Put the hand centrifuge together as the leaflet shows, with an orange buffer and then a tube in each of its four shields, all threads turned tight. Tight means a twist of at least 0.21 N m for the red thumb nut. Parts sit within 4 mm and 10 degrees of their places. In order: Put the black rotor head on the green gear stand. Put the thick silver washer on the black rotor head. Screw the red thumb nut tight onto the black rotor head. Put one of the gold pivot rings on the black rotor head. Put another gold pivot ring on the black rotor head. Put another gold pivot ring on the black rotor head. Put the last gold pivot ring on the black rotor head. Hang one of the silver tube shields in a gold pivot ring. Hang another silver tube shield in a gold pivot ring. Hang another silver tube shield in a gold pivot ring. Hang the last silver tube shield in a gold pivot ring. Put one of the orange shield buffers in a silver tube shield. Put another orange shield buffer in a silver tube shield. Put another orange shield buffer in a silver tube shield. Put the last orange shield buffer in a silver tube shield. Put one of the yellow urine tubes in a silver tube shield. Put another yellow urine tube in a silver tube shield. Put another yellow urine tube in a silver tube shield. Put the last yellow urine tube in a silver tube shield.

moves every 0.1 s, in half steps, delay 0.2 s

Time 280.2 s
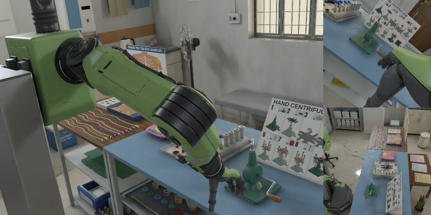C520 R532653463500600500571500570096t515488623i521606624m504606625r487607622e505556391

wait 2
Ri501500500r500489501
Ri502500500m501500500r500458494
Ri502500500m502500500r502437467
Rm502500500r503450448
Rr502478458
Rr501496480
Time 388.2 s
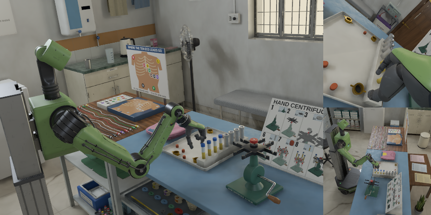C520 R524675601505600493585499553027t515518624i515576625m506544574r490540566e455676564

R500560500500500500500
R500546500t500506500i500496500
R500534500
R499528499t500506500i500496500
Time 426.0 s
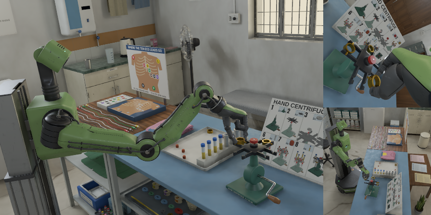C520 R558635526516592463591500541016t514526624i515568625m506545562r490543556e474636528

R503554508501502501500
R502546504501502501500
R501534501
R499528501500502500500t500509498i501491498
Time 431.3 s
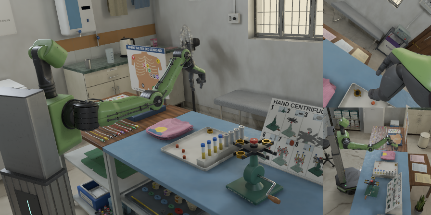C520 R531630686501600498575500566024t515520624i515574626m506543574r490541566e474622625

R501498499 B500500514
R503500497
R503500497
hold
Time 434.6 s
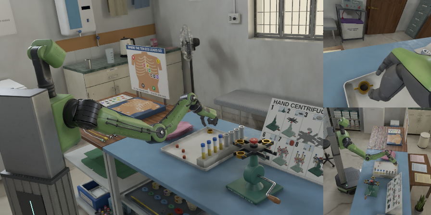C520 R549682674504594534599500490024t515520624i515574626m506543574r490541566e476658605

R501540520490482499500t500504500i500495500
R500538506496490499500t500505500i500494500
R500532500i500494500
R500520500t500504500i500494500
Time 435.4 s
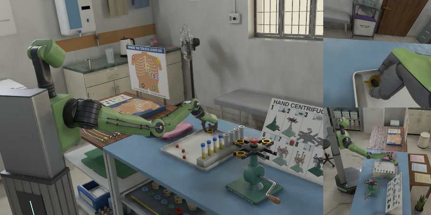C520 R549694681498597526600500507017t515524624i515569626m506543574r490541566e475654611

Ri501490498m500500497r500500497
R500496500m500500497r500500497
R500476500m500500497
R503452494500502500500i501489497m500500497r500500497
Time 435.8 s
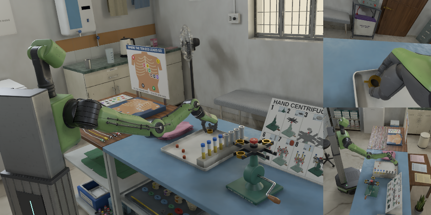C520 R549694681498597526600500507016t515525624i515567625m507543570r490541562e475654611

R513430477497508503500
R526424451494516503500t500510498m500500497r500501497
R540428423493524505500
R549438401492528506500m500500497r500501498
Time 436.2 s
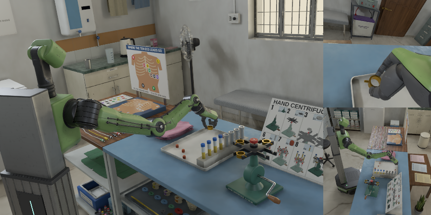C520 R550686679498597525600500505015t515525624i515567625m507543567r490541559e476652611

R554444390492532506500
R553448386492532506500m500501498r500501499
R550454383493534505500
R545454382494534503500
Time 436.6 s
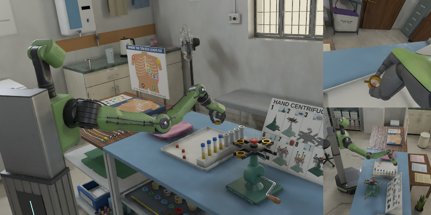C520 R560672660499598521599504486016t515525624i515567625m507543564r490542557e483646605

R544454380496534502500
R542454379497534500500
R541458378497536500500
R536458376499536499500
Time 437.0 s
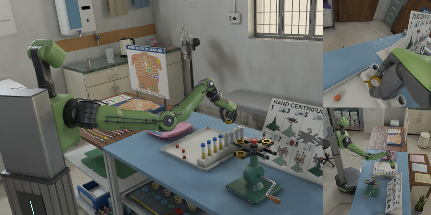C520 R571662633502598517591505460016t515525624i515567625m507544563r490543556e491638592

R535456375500534497500
R534456377501534496500
R531456377501534493500
R528456377501532493500
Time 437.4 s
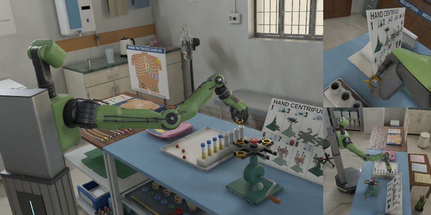C520 R578654611506599516581505441016t515525624i515567625m507544563r490543556e495634584

R524456378501532490500
R523458386502530489500
R515466409501524490500
R510476439501516493500
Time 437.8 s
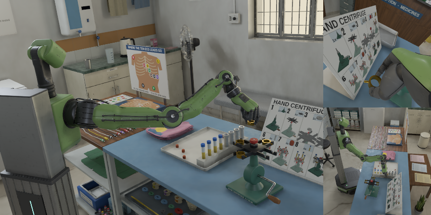C520 R585645586515598515565502424016t515525624i515567625m507544563r490543556e498627573

R503488470
R501496490
hold
hold
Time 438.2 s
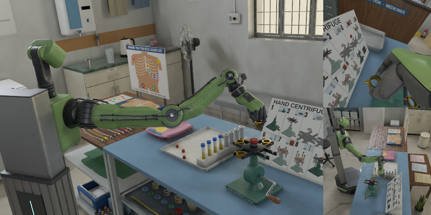C520 R588640572522597514555500416016t515525624i515567625m507544563r490543556e498624566

B500500496
B500500482
R499498499 B500500463
R500498494 B500500446
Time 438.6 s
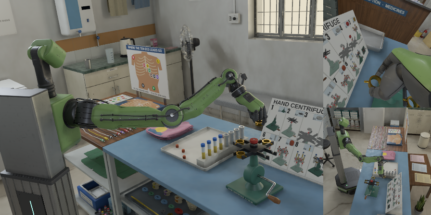C520 R588640569522597513554500416016t515525624i515567625m507544563r490543556e498624564

R500498492 B500500439
B500500442
B500500453
B500500472
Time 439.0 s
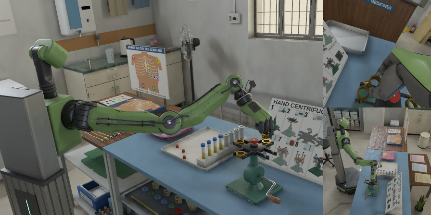C520 R585640532524597510539500408016t515525624i515567625m507544563r490543556e496624543

R500500506
R500500508
hold
hold
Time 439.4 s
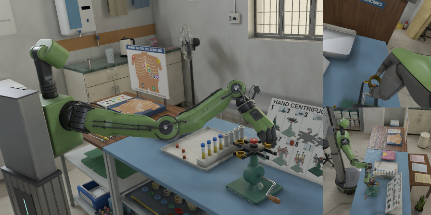C520 R583640522524597509535500406016t515525624i515567625m507544563r490543556e494624537

hold
R500516497500506500500
R501532496501512499500
R501536499501512499500
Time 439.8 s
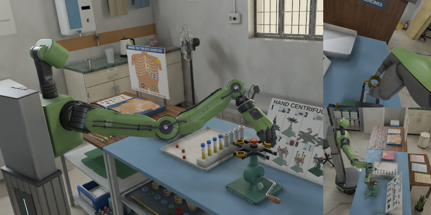C520 R583641522525597509534500406016t515525624i515567625m507544563r490543556e494624537

R501528499500510500500t499511498i502490498m500501500r500501499
R499520499500506500500
R497518500500506500500t500509498i502492498
R499518501500506500500t501502499i500497499m500499500r500499501
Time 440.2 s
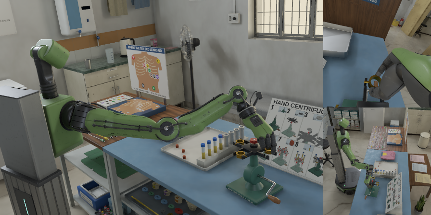C520 R584647522525596507527500404016t514525624i515567625m507545563r490543556e494626538

R499518501t501499500i499500500
R500510500500502500500t501498500i499502500
R499504501t501497500i500503500
Rt500497500i500503500
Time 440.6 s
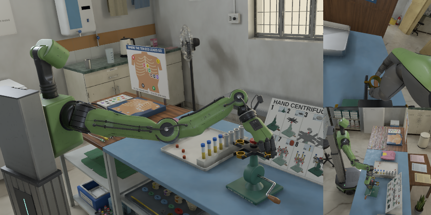C520 R584651522525596507524500403019t515523624i514569625m507544563r490543557e494627538

Rt500498500i500503500m500500501r500500501
Rm500499506r500499505
Rm500499508r500499505
Rm500499507r500499506
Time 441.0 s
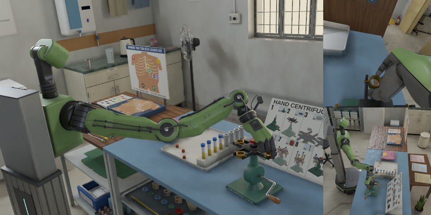C520 R584651522526596506524500403023t515521624i515572625m507544563r490542557e494627538

Rm500500505r500499505
R499498499
hold
Rm500501502
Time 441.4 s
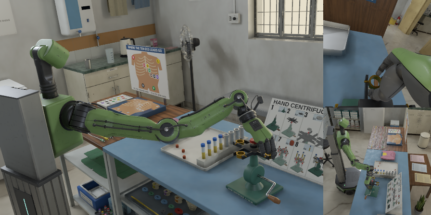C520 R584651522525596506524500403023t515521624i515573625m507543573r490541565e494627538

R500500500
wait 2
R500476500500494500500
R500452503500486500500
R505438524501478496500
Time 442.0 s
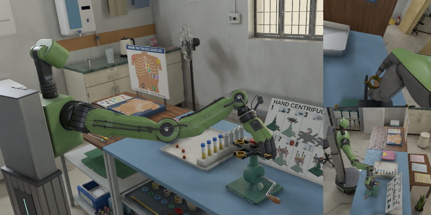C520 R584650522525596507524500403023t515521624i515573625m507544574r490541565e494627538

R510442555503474494500
R513462593503470494500
R509484619500466497500
R503502630500466500500
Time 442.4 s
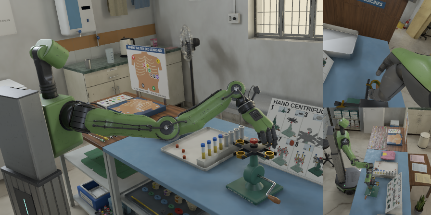C520 R585639529527596512539500408023t515521624i515573625m507544574r490541566e495625541

R499512632499468501500
R495522631500470503500
R491530629500470503500
R489536628500470503500
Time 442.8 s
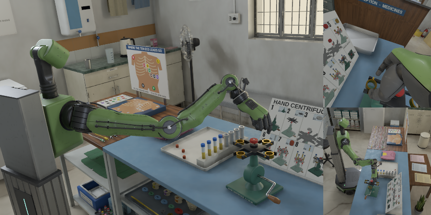C520 R585640556523596517559500420023t515521624i515573625m507544574r490541566e496630552

R488538627501470501500
R485540627501472501500
R482540624503472500500
R479540624504472498500
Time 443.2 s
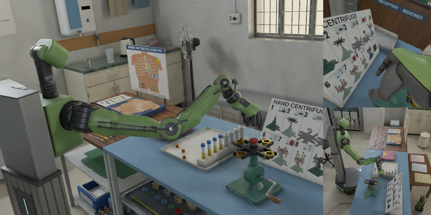C520 R582647582518596521575501434023t515521624i515573625m507544574r490541566e494637563

R479538624504472496500
R476540622504472496500
R476538613506474497500
R480528590506480497500
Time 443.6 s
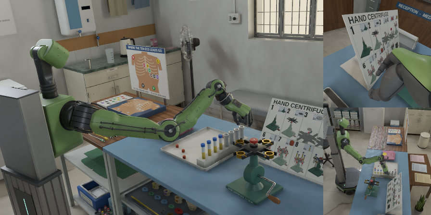C520 R578656607514595526587501450023t515521624i515573625m507544574r490541566e491643574

R486518563504486496500
R492508533503492497500
hold
hold
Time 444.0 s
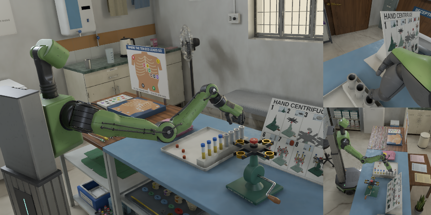C520 R574661624513594531592500462023t515521624i515573625m507544574r490541566e488647580

R501500501
hold
R502502504
R508514518500494500500
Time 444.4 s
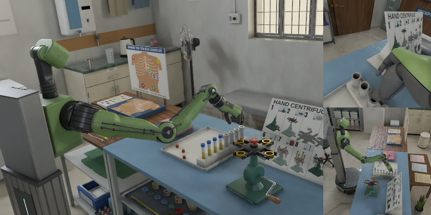C520 R574661624513594532593500462023t515521624i515573625m507544574r490541566e488646580

R513528533500488500500
R510538531500490500500
R505542515t500503500i500496500
R502540504t500504500i500495500
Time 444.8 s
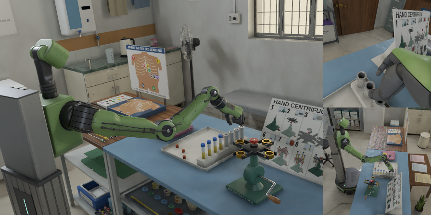C520 R576666629511594532595500468023t515521624i515573625m507544574r490541566e487645583

R500532500t500504500i500495500
R500518500t500504500i500495500
R499508501i500495500
Rt500503500i501494500
